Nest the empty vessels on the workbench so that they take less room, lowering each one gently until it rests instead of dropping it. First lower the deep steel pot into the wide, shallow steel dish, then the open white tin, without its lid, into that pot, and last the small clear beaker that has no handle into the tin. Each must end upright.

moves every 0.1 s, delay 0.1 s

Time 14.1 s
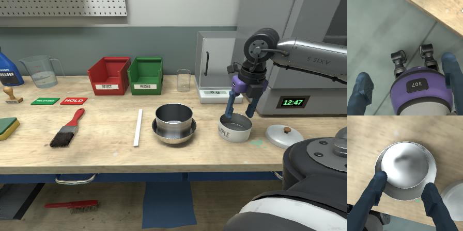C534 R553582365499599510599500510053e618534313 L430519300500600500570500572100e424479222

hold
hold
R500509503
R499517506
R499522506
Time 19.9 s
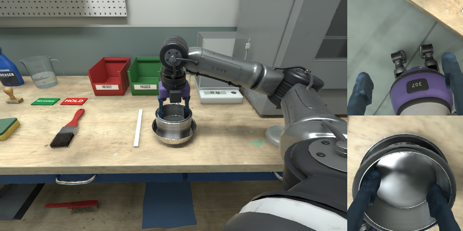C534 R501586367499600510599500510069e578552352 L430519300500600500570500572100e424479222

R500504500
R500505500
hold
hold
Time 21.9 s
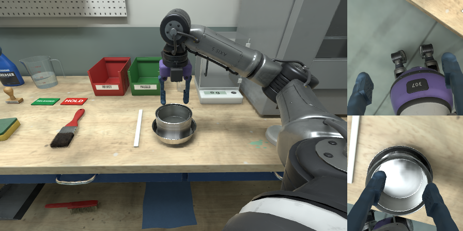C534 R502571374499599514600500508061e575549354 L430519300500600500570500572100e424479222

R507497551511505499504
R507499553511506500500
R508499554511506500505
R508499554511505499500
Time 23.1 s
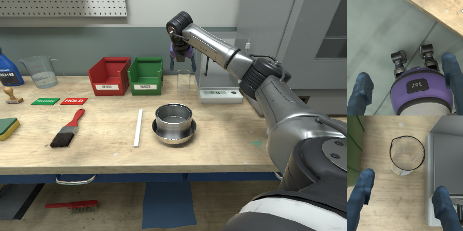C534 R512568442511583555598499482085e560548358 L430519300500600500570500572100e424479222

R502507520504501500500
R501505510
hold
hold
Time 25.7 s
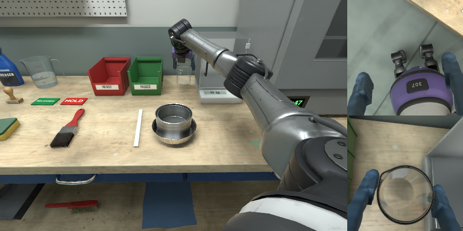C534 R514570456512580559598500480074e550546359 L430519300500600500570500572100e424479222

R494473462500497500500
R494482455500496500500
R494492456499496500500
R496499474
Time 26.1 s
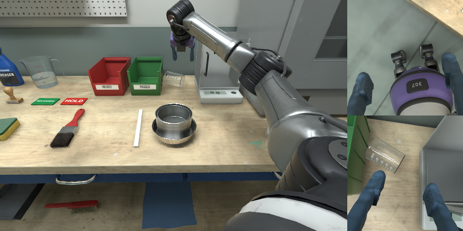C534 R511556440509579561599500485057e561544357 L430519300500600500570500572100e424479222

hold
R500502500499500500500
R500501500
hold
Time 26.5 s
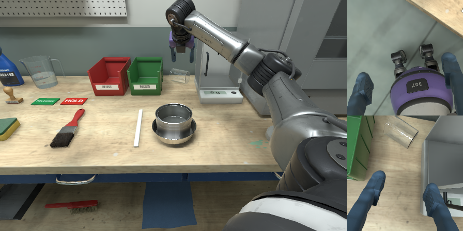C534 R510556433508580560599500487057e565545357 L430519300500600500570500572100e424479222

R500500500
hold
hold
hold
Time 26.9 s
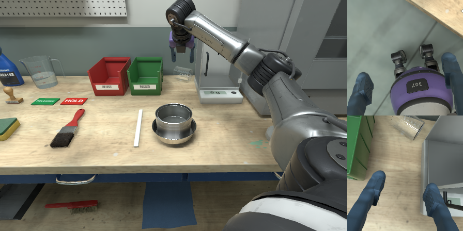C534 R510556433508580560599500487057e565545357 L430519300500600500570500572100e424479222

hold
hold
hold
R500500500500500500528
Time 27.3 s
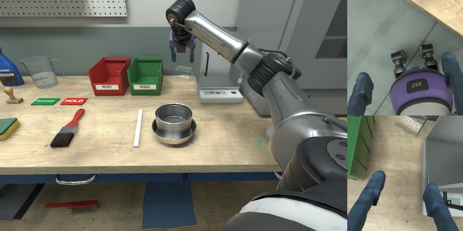C534 R510556433508580560599500487057e565545357 L430519300500600500570500572100e424479222

hold
hold
hold
hold
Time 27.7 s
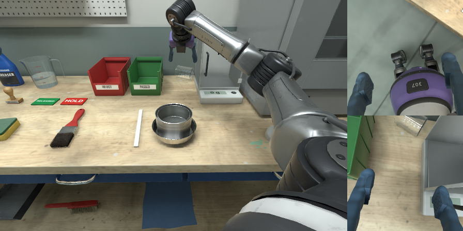C534 R510556433508580560599500487085e565545357 L430519300500600500570500572100e424479222

hold
R500501500 L500501500
R500506500e500506500 L500506500e500506500
R500514500e500514500 L500514500e500514500
R500520500e500520500 L500520500e500520500
R500521500e500521500 L500521500e500521500
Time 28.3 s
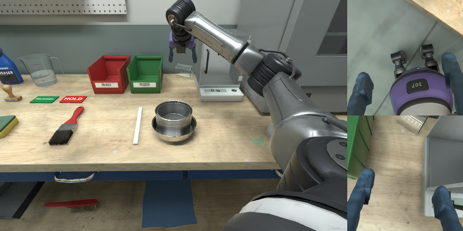C534 R510557433508580560599500487085e565544357 L430520300500600500570500572100e424478222

R500518500e500520500 L500519500e501521500
R500512500e500514500 L500512500e501514500
hold
hold
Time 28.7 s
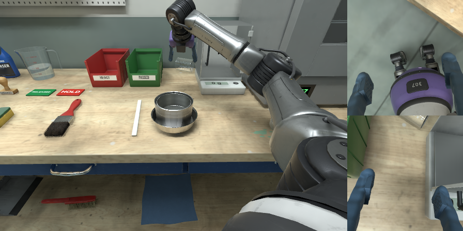C534 R510556433508580560599500487085e565545357 L430519300500600500570500572100e424479222

hold
hold
R500500507503501502500
R500500514506503505504
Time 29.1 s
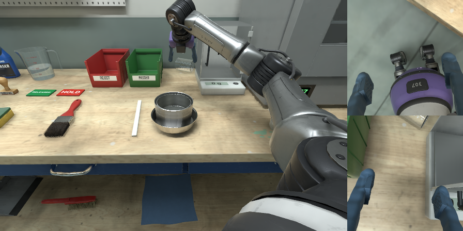C534 R510556434508579560599501487085e565545357 L430519300500600500570500572100e424479222

R501500521508504508500
R501499526510505510505
R501499528512505511500
R500499528512505511500
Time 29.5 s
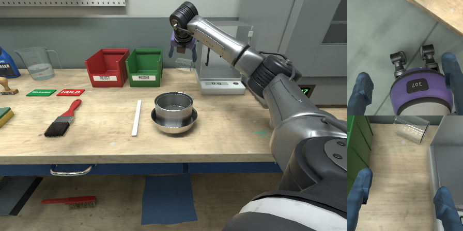C534 R510556444502571570597515481091e565546357 L430519300500600500570500572100e424479222

R500499528512506511500
R500499529512506511505
R501499529513506511500
R501499528513505511500
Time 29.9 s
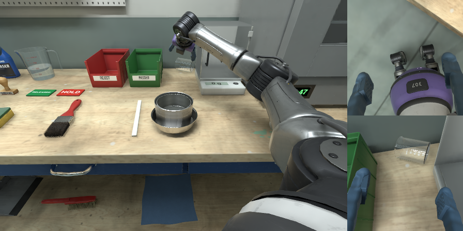C534 R511555456499558582591535477096e565549357 L430519300500600500570500572100e424479222

R500499528512505511500
R500499528512506511504
R501500527512506510500
R502501525512505509500
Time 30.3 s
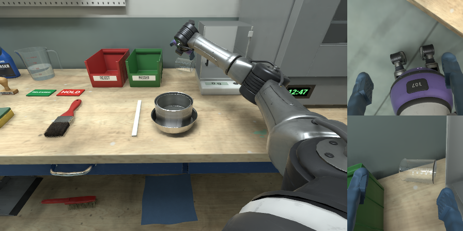C534 R511555469498542591581553477100e561551357 L430519300500600500570500572100e424479222

R502501522510503507500
R502502521509501504500
R501502520509501502500
R502504520509500500500e484497503
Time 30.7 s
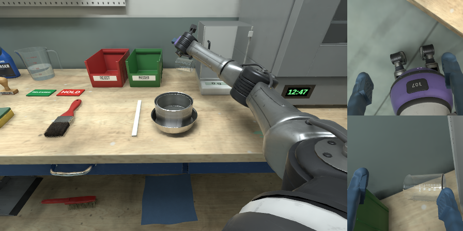C534 R512556479499528596575563483100e555553358 L430519300500600500570500572100e424479222

R502505520509500500500e484487502
R503504520509500500500e478484501
R504503517507500500500e473487502
R503501514506500500500e468495498
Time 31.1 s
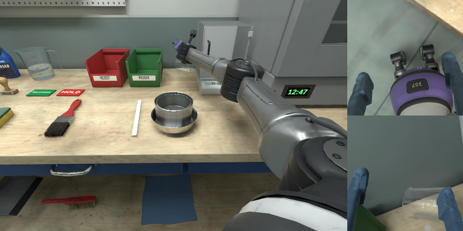C534 R513558488499515599575565491100e546550359 L430519300500600500570500572100e424479222

R502498508e477499498
R500500502501500500500
hold
R500500500
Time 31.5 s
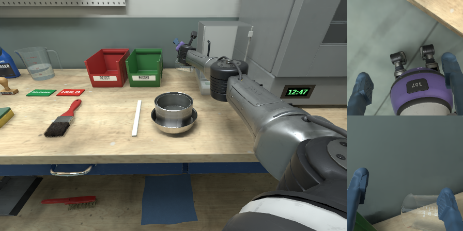C534 R514558491498511599575566494100e537548359 L430519300500600500570500572100e424479222

R500501500
R500504501
R500507502
R499508501
R499506500
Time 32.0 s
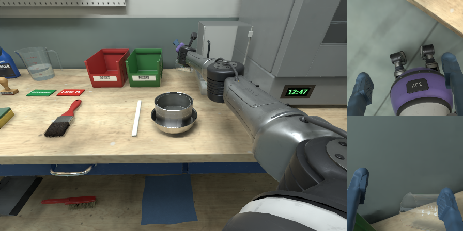C534 R514560491498511599575566494100e534549358 L430519300500600500570500572100e424479222

R500503499
R498501497
R495502491498500500500e527485503 Le501500500
R491506484496500500500e533482502
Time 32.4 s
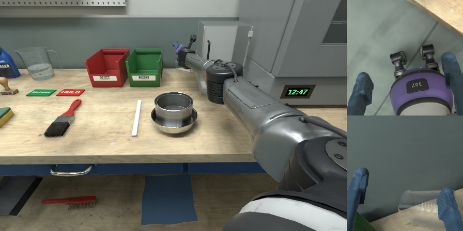C534 R513561491498511599575566494100e536549359 L430519300500600500570500572100e424479222

R491509480495500500500e531487500
R489507479494500500500e524489499
R491503472491500500500
R493498462488500500500
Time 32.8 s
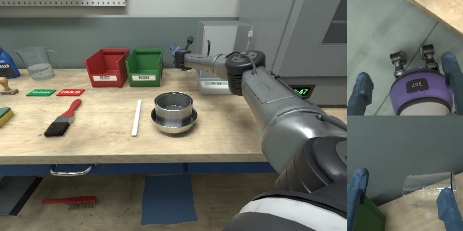C534 R509564482499518598575565489100e549543359 L430519300500600500570500572100e425479222

R497488459486500499500
R498479461485500499500
R499475470484500500500
R500474479485500500500
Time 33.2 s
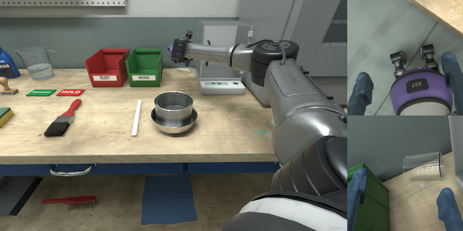C534 R507560465499537593576561476100e563536356 L430519300500600500570500572100e425479222

R500480487488499500500
R499486493491499500500
R500493498495500500500
hold
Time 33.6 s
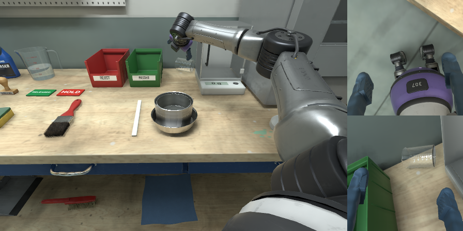C534 R507551458499553584576556466100e564531355 L430519300500600500570500572100e425479222

R499499500
R499499500
hold
hold
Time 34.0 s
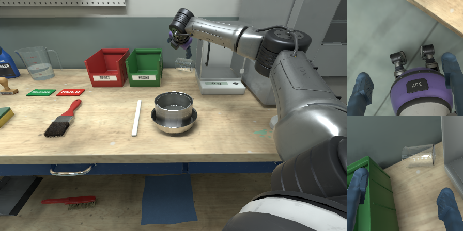C534 R507551458499555584576555465100e564530355 L430519300500600500570500572100e425479222

R502502508503500500500
R504504517507500500500
R506506526512500500500
R507506532515500500500
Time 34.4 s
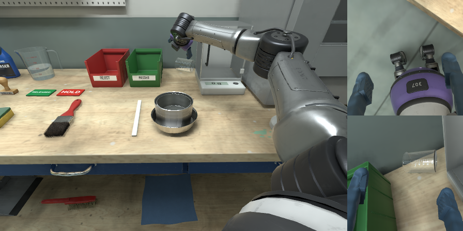C534 R508552463499548588576558469100e563531356 L430519300500600500570500572100e425479222

R508506535516500500500
R508507534516500500500
R506507529514500500500
R505507525511500501500
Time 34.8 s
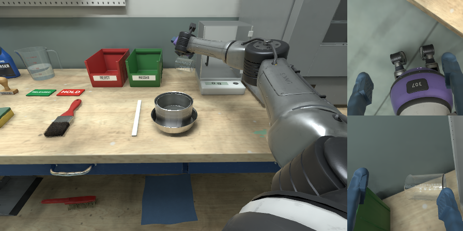C534 R512555478499527596576563483100e557536358 L430519300500600500570500572100e425479222

R504507523509500501500
R504507522507500500500
R503507518506500500500
R502507514505500500500
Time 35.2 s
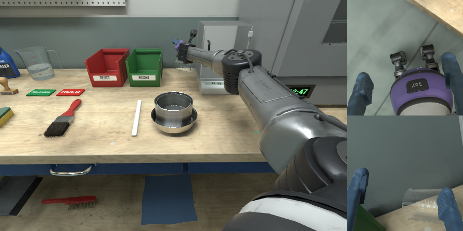C534 R514558488499515599575565491100e545543359 L430519300500600500570500572100e425479222

R501504508503500500500
R500500503
hold
R500499500
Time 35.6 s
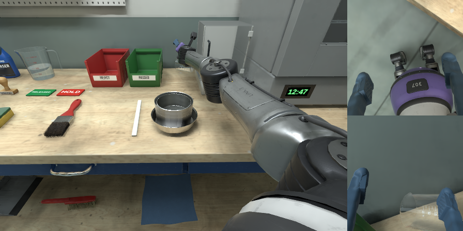C534 R514559491498511599575566494100e532549358 L430519300500600500570500572100e425479222

hold
hold
R500502500
R500503500
R500504500
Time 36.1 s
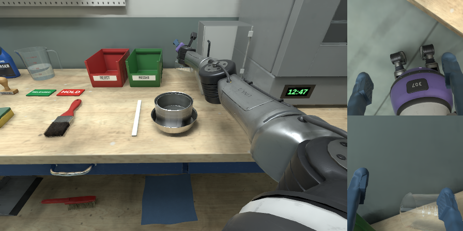C534 R514559491499511599575566494100e531549358 L430519300500600500570500572100e425479222

R500504500
R500504500
R500503500
R500503500
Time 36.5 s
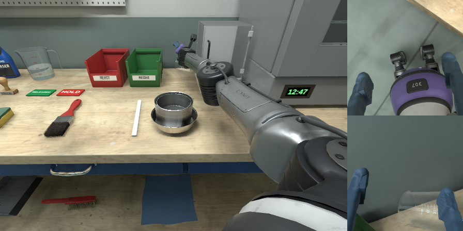C534 R514561491499511599575565494100e530550358 L430519300500600500570500572100e425479222

R500504500e502501500
R500501500
R500500501
hold
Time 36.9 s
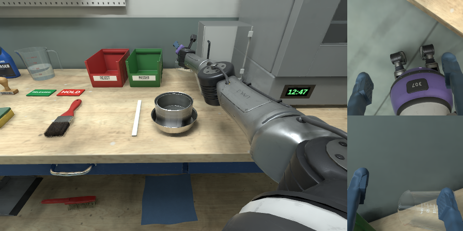C534 R514561491499511599575565494100e531550358 L430519300500600500570500572100e425479222

hold
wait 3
R500502500
R499503500
R495504497499500500500
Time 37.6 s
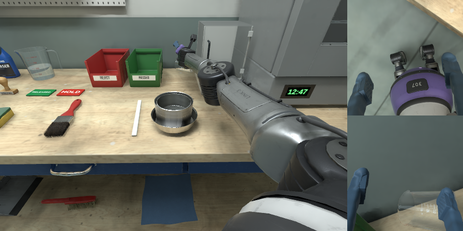C534 R514561491499511599575565494099e531550358 L430519300500600500570500572100e425479222

R492507490496500500500e538480505 Le500500501
R489511480494500501500e544477503
R486514472493500501500e538481500
R486513468491499501500
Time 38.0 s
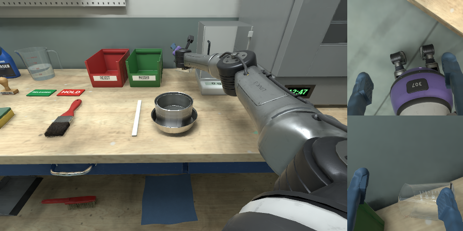C534 R510564485499517599576565489100e543544360 L430519300500600500570500572100e425479222

R493504462488499500500
R498491457486500500500
R501481460485500500500
R502478468485500500500
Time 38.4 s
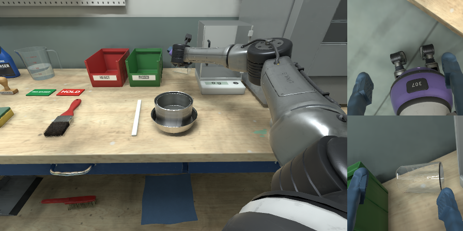C534 R507563467499534594576562478100e559536357 L430519300500600500570500572100e425479222

R503478478486500500500
R501480486488500500500
R500485493491500500500
R500491497494500500500
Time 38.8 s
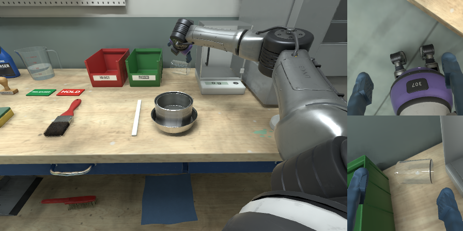C534 R508554459499551586576557467100e565530355 L430519300500600500570500572100e425479222

hold
hold
hold
hold
